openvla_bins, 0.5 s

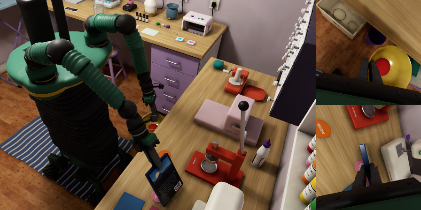R -2 240 1012, 42 85 31, 68 -6 -73, 13. L -12 62 1513, 26 86 44, -15 48 -86, 7. Base. Camera 1868, 5 -73 -68

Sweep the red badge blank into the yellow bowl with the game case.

130 132 129 128 128 128 0 128 128 128 128 128 128 0 128 128 128
